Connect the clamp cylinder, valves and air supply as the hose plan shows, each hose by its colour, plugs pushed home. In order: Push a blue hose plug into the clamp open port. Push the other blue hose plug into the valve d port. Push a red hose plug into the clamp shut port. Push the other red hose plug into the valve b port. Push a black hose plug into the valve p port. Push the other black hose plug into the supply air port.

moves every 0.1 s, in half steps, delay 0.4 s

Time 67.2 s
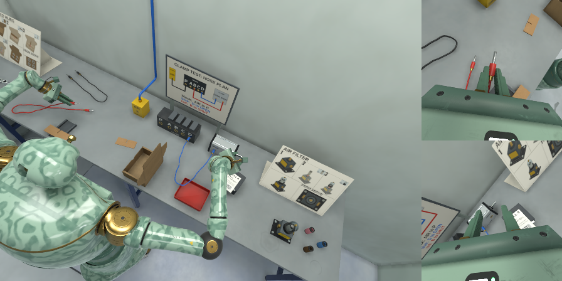C556 R575723376559559554546530417042e534707276 L339759470563577506509501400013e291712395

L496390516503482494500
L495390518503482492500
L499390518503480492500
L503390521505478493500
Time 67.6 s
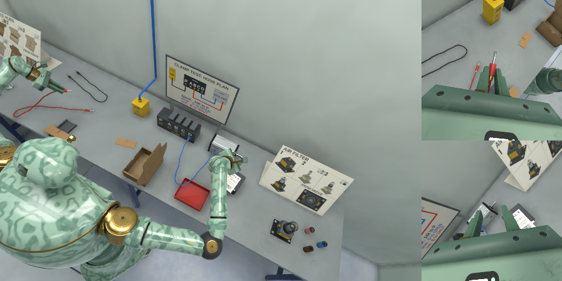C556 R575723376559559554546530417042e534707276 L336736472565575513518501402013e290706395

L507390523507474493500
L511392522507472491500
L515392522509470491500
L521394521512470490500
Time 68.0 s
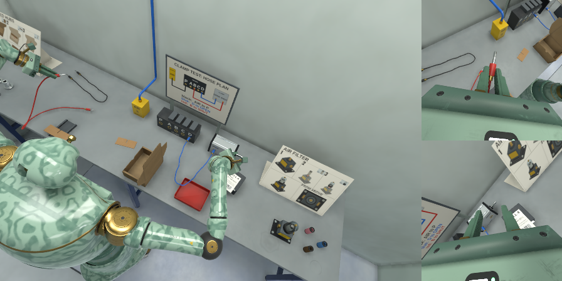C556 R575723376559559554546530417042e534707276 L336713476566571523532502405013e292701397

L531400521514468488500
L540408518514468486500
L553422514516470486500
L563436511516474486500
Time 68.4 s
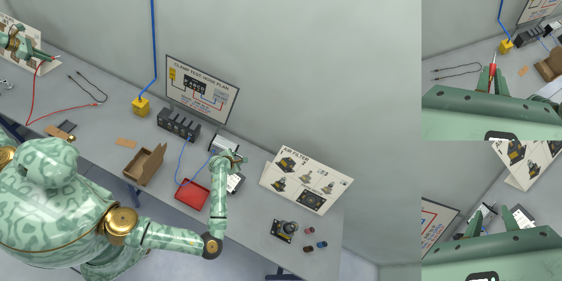C556 R575723376559559554546530417042e534707276 L338690480564565541550504414013e296695400

L576456507518478485500
L586474505518482485500
L595494502516486484500
L599508500516490484500
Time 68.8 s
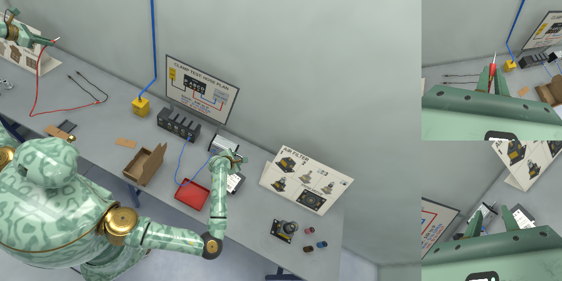C556 R575723376559559554546530417042e534707276 L349670484558553562570507429013e299693402

L603520501516494486500
L603528501514498486500
L603536501512502486500
L599540500512504488500
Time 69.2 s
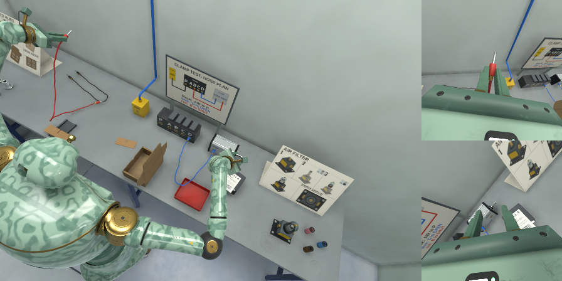C556 R575723376559559554546530417042e534707276 L366668485555540573578507437013e302697405

L591540501510504489500
L579536501507504491500
L557526500505504493500
L536516499505502495500
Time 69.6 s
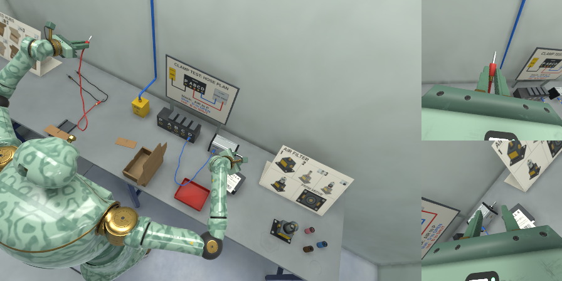C556 R575723376559560554546530417042e534707276 L388674485558527577579505439013e309703410

L516508498
hold
hold
hold
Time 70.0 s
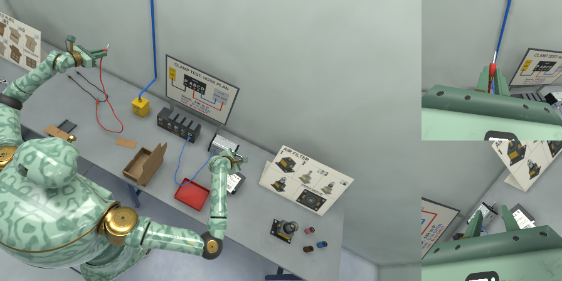C556 R575724376559560554546530417042e534707276 L402681486561519577578504437013e315708413

hold
hold
L496496499
hold
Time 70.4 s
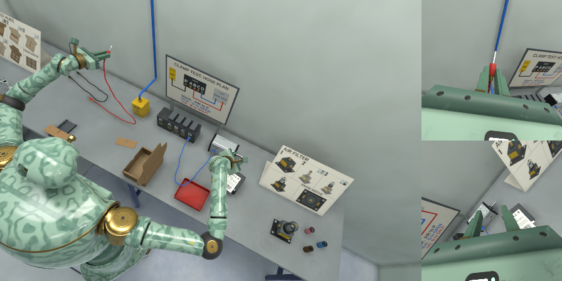C556 R575723376559559554546530417042e534707276 L404682486562518577578504437013e315709413

hold
hold
hold
L500500498
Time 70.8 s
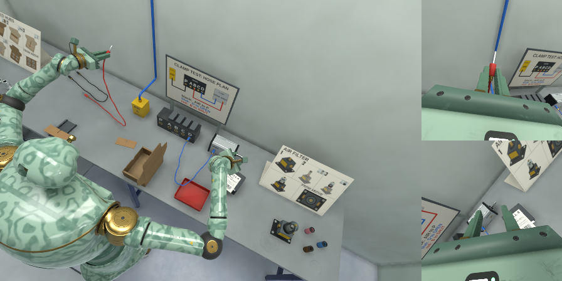C556 R575723376559560554546530417042e534707276 L403681486561518577578504437013e315708413

hold
hold
hold
hold
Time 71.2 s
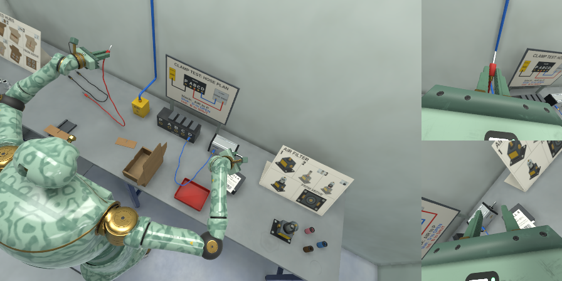C556 R575723376559559554546530417042e534707276 L403681486561518577578504437013e315708413

hold
hold
hold
hold
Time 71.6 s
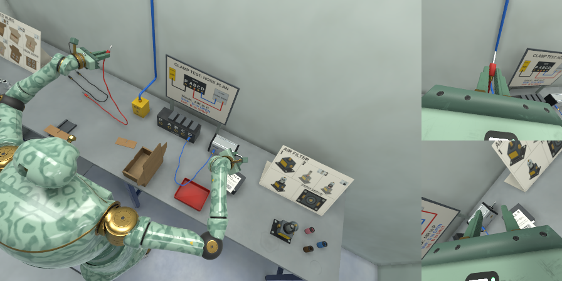C556 R575723376559559554546530417042e534707276 L403681486561518577578504437013e315708413

hold
hold
hold
hold
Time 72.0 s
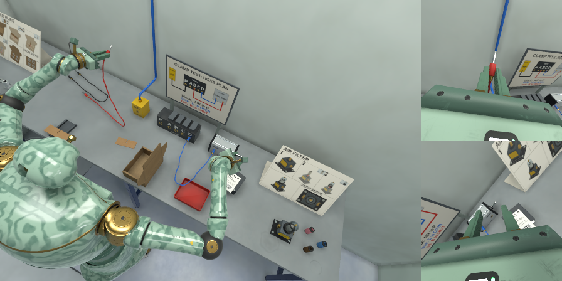C556 R575723376559559554546530417042e534707276 L403681486561518577578504437013e315708413

B500496500
B500491500
B499485500
B499480500
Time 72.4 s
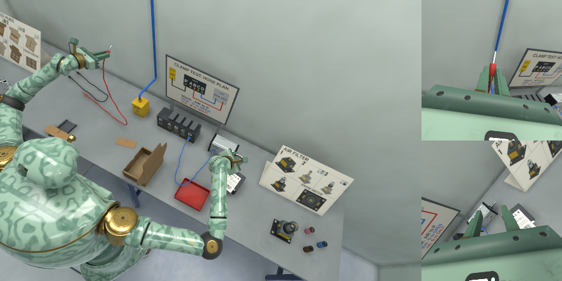C556 R575723376559559554546530417042e534707276 L403681486561518577578504437013e315708413

B499476500
B499471500
B498466500
B498462500
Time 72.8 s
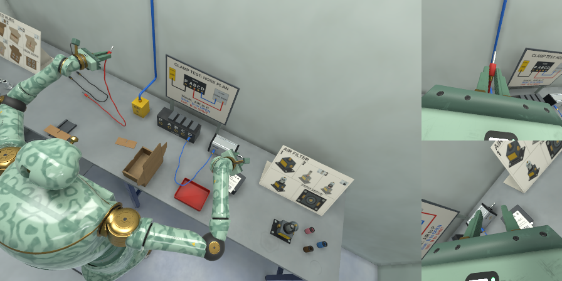C556 R579723374559560554546530417042e540707273 L407682484562518577578504437013e320708410

B498458500
B498454500
B498450500
B498448499
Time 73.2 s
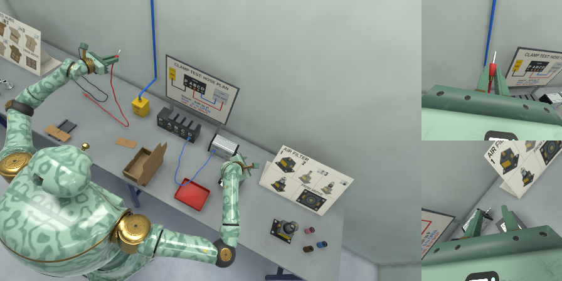C556 R590723368559560554546530417042e552707267 L419681478562518577578504437013e332708404

B498445499
B498443500
B498441500
B497441500
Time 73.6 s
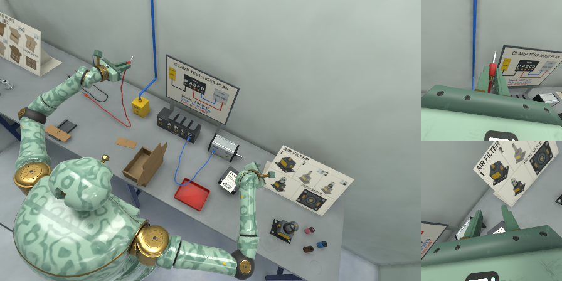C556 R607723359559559554546530417042e570707257 L436681468562518577578504437013e351708394

B497440500
B497439500
B498439500
B498440500
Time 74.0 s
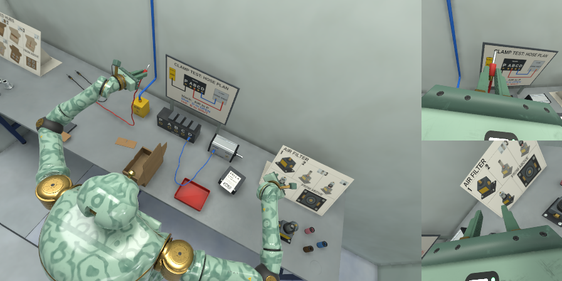C556 R629723347559560554546530417042e591707246 L458681457562518577577504437013e372708383

B498442499
B497443500
B497445500
B498447500
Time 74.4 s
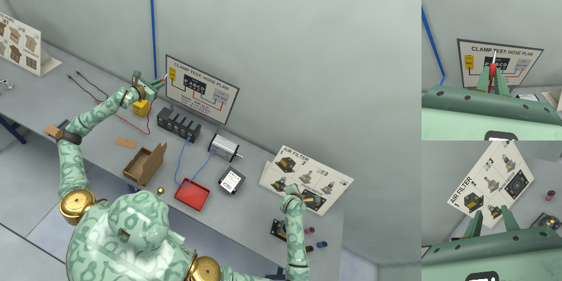C556 R652723335559559554546530417042e614707234 L480681445562518577577504437013e395708371

B498451499
B498454500
B498457500
B498461500
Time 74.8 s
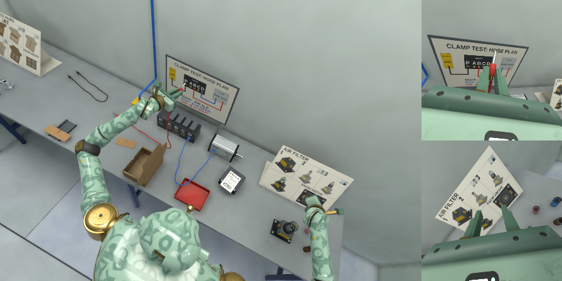C556 R672723324559559554546530417042e634707223 L501681434562518577577504437013e415708360

B499465500
B499470500
B499475500
B499480500
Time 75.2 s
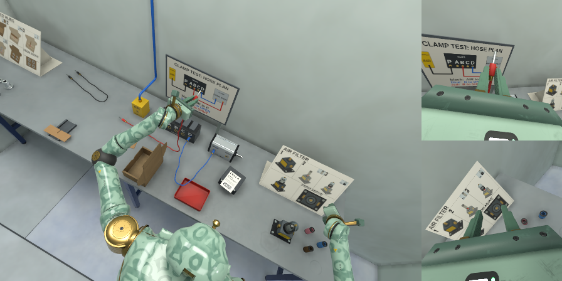C556 R689723315559560554546530417042e650707214 L518681425562518577577504437013e431708351

L496498499 B499485500
B499490500
hold
hold
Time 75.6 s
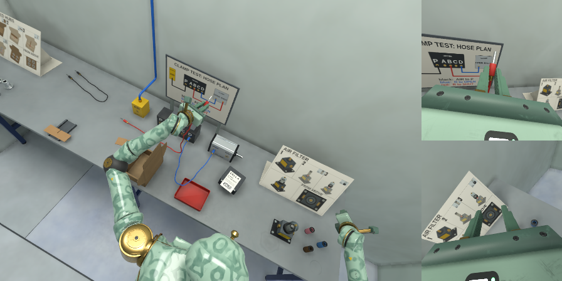C556 R700724309559560554546530417042e660707209 L529681419562518577577504437013e441708346

hold
hold
hold
hold
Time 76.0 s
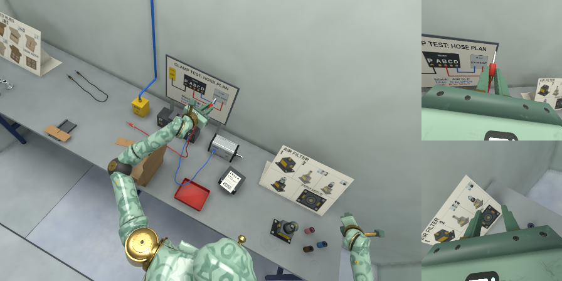C556 R703724307559560554546531417042e662707207 L532681417562518577577504437013e443708345

hold
hold
hold
hold
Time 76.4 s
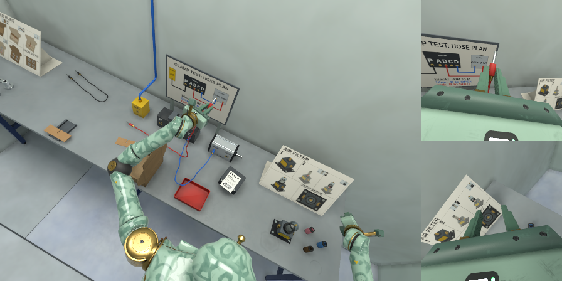C556 R703724307559560554546530417042e662707207 L532681417562518577577504437013e443708345

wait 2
L506510503498504500500
L515524508496508499500
L530548517492516501500
L541566524490522502500
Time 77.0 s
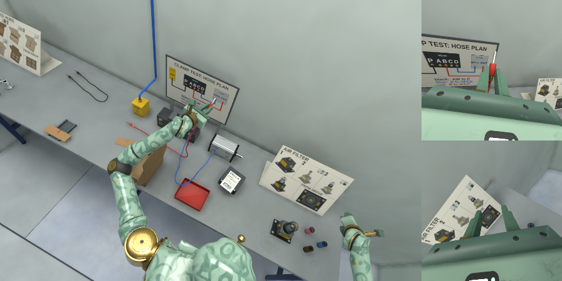C556 R703723307559559554546530417042e662707207 L532681418562518577577504437013e443708345

L549580527488526502500
L553586524485526504500
L554586520483526506500
L552586516481524507500
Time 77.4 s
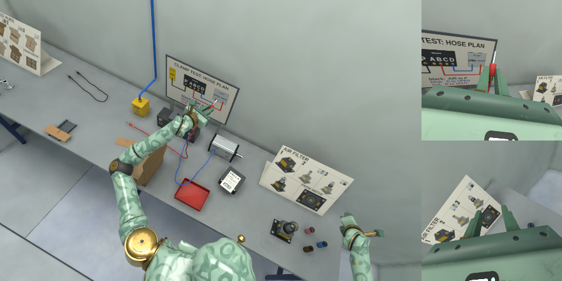C556 R703723307559559554546530417042e662707207 L536688420568522570572501430013e447711346

L553588510480520511500
L554592504479514517500
L553592496476508523500
L551590485476502525500
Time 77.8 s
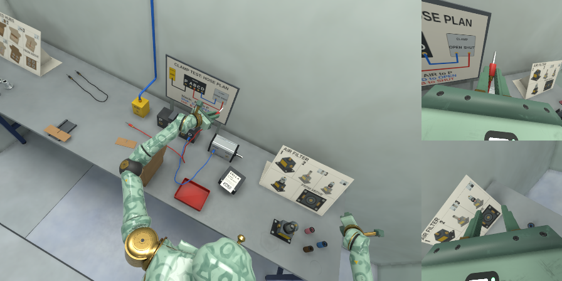C556 R703723307559559554546530416042e662707207 L547706426579531553558495418013e457716349

L544584476476494527500
L535580467478488527500
L526576459478482527500
L519572452480478525500
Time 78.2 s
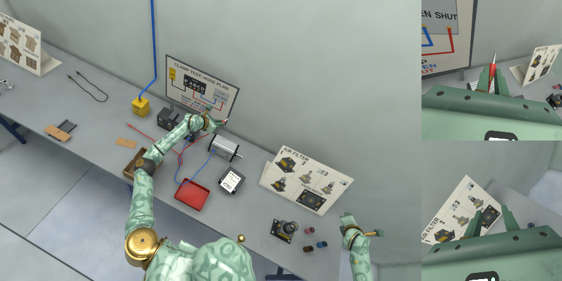C556 R703723307559560554546530416042e662707207 L559726426578549539551488415013e471716351

L512572447483474522500
L508576443483470518500
L505582442484470516500
L503586440486470512500
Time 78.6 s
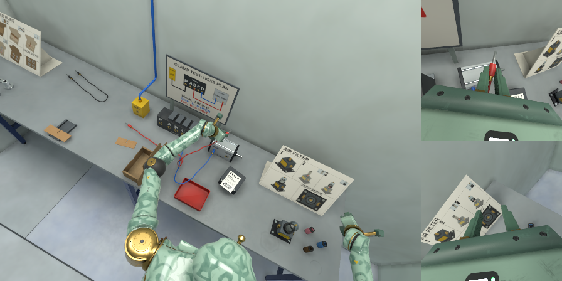C556 R703723307559559554546530416042e662707207 L566743419563569536561484423013e478715351

L501590441491472507500
L498596447495474503500
L497592455498478498500
L497584463503484494500
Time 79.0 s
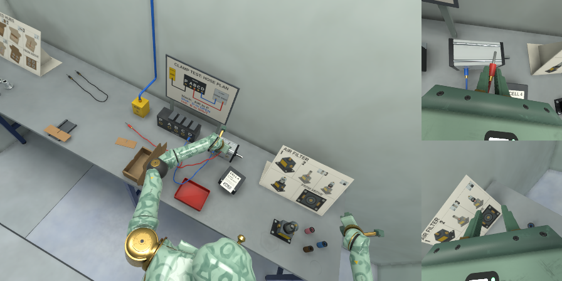C556 R703723307559560554546530416042e662707207 L568760408546580539578485439013e480719351

L497562477505490495500
L498540486
L499518494502498498500
hold
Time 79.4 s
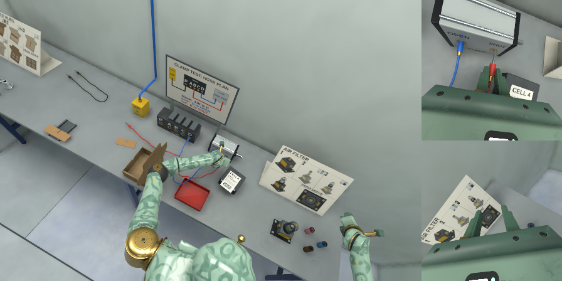C556 R703724307559560554546530417042e662707207 L568779398538581544587484454013e479730348

L500498500500500498500
hold
hold
hold
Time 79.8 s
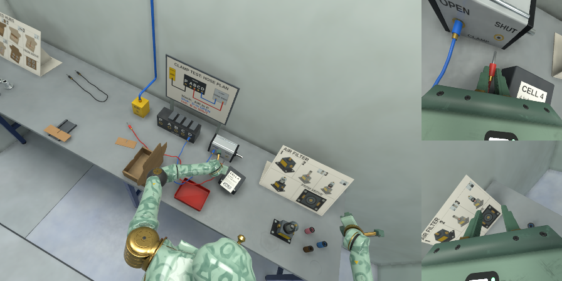C556 R703723307559560554546530417042e662707207 L568787395538580547589483457013e478733347

hold
hold
L500500498
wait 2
L500498500
hold
L503500505
L508504513
L513506522
L516504527
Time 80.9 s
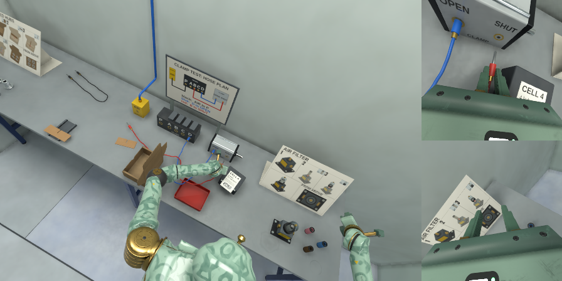C556 R703723307559559554546530417042e662707207 L568787395539579547589482457013e478733347

L516502529
L514500528
L512498526
L511498524
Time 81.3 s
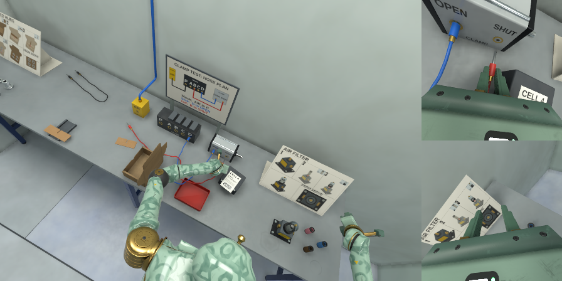C556 R703723307559560554546530416042e662707207 L570788399539580547589482457013e483734346

L511498522
L511498524
L512498528502500500500
L514500530
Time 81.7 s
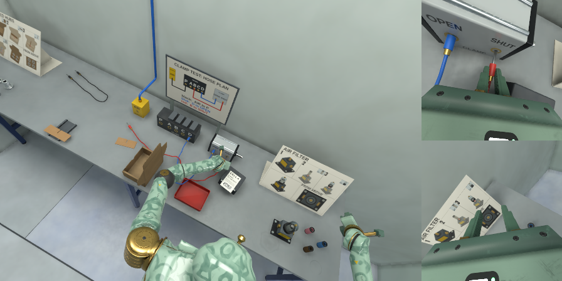C556 R703723307559559554546530416042e662707207 L573788404539580547588482457013e489733346

L513498532
L515498537
L512500526
L509498524
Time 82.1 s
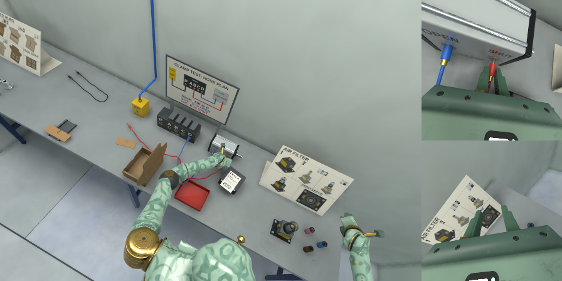C556 R702723307559559554546531417042e662707207 L575788408538581546589483457013e494732345

L507498519
L502498510
L499498504
L498498500
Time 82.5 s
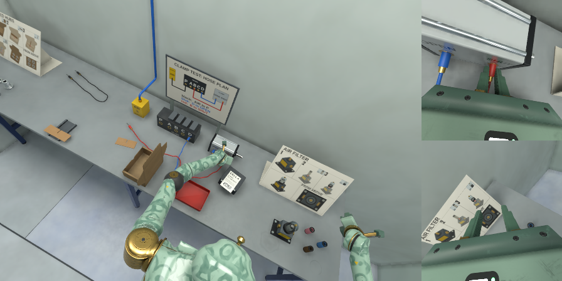C556 R702723306559559554546531417042e662707207 L576788410538581545589483457013e499731344

L498498498
hold
hold
hold
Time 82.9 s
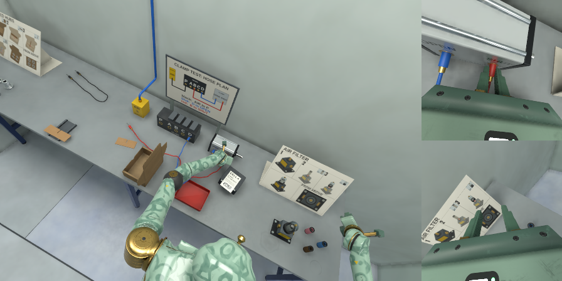C556 R703723307559559554546530416042e662707207 L576788410538580546589483457013e496732345

R493502503498496500500 L498498498502500500521
R484508510496490497500 L498496498
R473516520495482495500 L497486495
R463522531493474493500 L495472493500502498500
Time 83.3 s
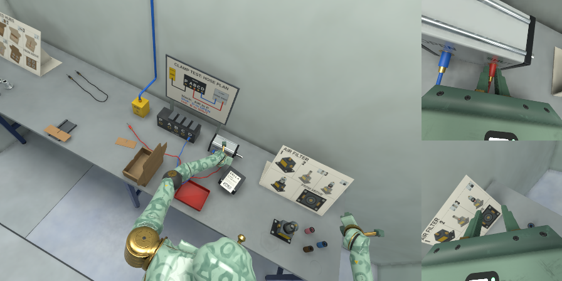C556 R703724307559560554546530416042e662707207 L576788410538580547589483457013e496732345

R454528538491468493500 L498454490502506498500
R447530541491466491500 L504444486507510497500
R445534542491464491500 L516440486513516496500
R445534542491464491500 L528444488517524492500
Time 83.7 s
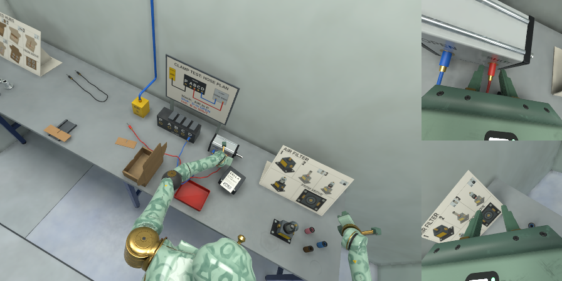C556 R699726311556560558554527420042e662708209 L576786410538579547588483456034e493731346

R444534540491464491500 L538450491520530491500
R440534540494462489500 L539452494522530491500
R438534539496462489500 L539452494522530489500
R436534539496464489500 L540450492522530487500
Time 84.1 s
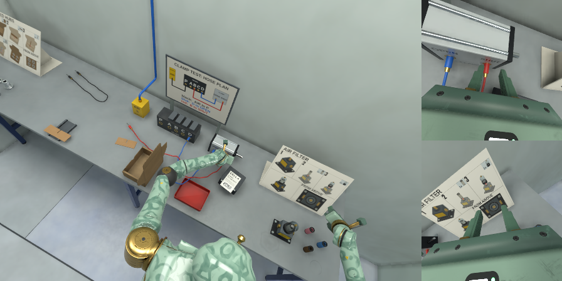C556 R688733320544561566574517435042e662711212 L578775407545575549584484447034e488728348

R432536538496464489500 L535448493524528485500
R427536540498462490500 L533444495525526483500
R425538540498462490500e500512530 L531442496523526481500
R425538540498464488500 L529440498523524479500
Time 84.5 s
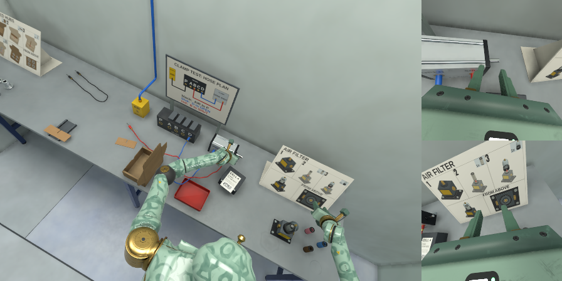C556 R676740328530561573590507456042e663714217 L586765406560564548569489429034e487727348

R424538537498464488500 L521436505524520475500
R424540535496464487500 L517432509522518473500
R426536534496466485500 L510432514521514471500
R431534532496466483500 L503432519519510470500
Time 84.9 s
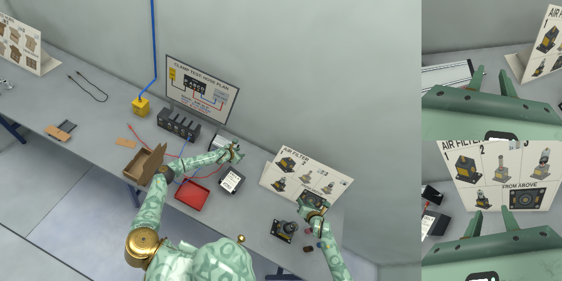C556 R661749337516562577598498482042e662718224 L593753405576548545553495415034e486727348

R433534531497466481500 L496436526515504470500e493488503
R435534529497466481500 L489438533511498467500e498496500
R438532525497466481500 L482444540507490469500e505518493
R440530525497466481500 L477450547504484470500e512538486
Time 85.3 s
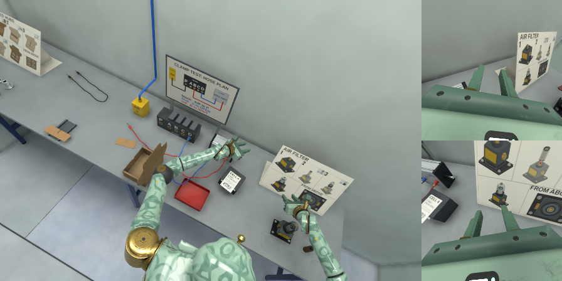C556 R643758346501563578598486510042e661722232 L596738408589522541542500409034e485727349

R440530525497466481500 L473458549500480472500e511526492
R440532525496466483500 L472466551498478473500e501488504
R440530523499466482500 L473472543497478477500e496462512
R442530522501466482500 L474482537496478483500
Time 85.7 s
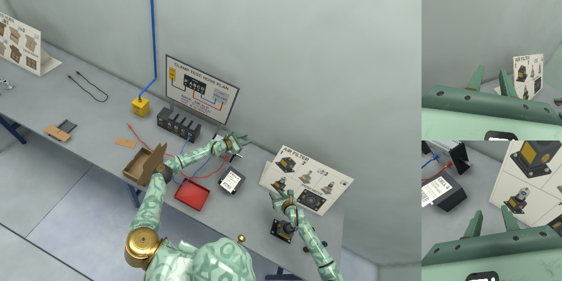C556 R632764351492565575591474532042e658724242 L593727415589502545545497411034e485729348

R442528522501466482500 L480488527496482489500
R444528522498468484500 L485494520495484493500
R448526521500470484500 L486492516495484493500
R453522515500472486500 L482494515493484493500
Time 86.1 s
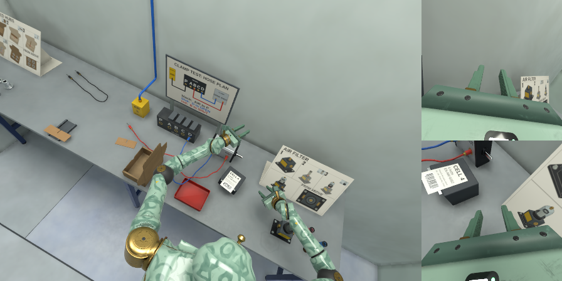C556 R618772357482569570574462556042e654725251 L587720425579487560558486420034e485725349

R464516509499478490500 L478494515493482495500
R479508507501488494500 L474492514492478497500
R492504503501494496500 L468492509490474497500
L459490506488472498500
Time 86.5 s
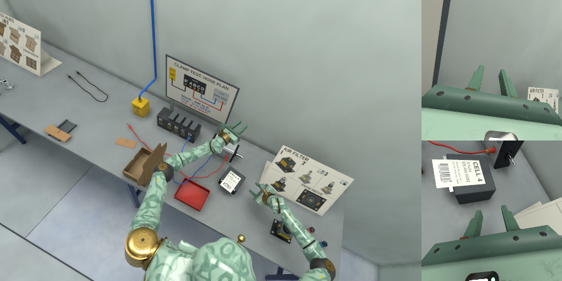C556 R608777361476571566557455569042e650726260 L584719429572486568565481427034e485722350

R498498500 L450490499486472502500
L443488492483472506500
L432484482482474512500
L423480474482478515500e439462503
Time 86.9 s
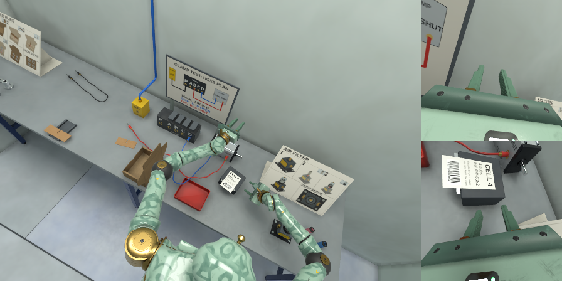C556 R604779363474572564549453574042e648726263 L578718431560489580576474440034e483718351

R500498498 L420476470481482517500e435458501
L422478468483486518500e438460497
L441482475488490514500
L462486484491494509500
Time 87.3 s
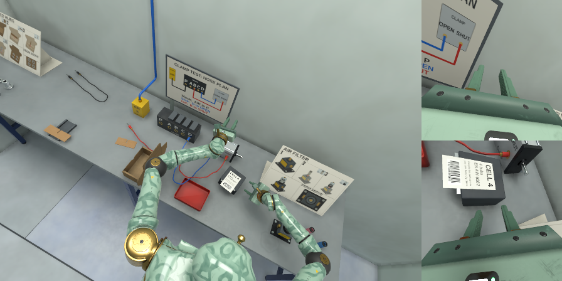C556 R604779363474572564549453574042e648726263 L565715429544502590587473459034e472713352

L483492491
hold
hold
hold
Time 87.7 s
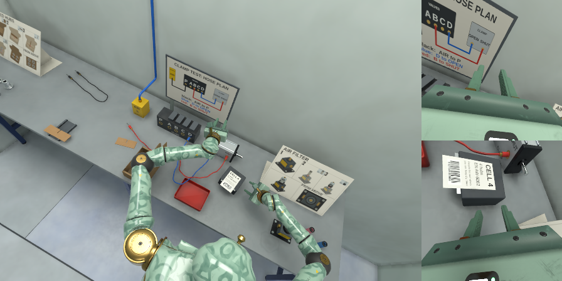C556 R604779363474572564549453574042e648726263 L550711423534517593593480469034e463706351

hold
hold
R500498498
hold
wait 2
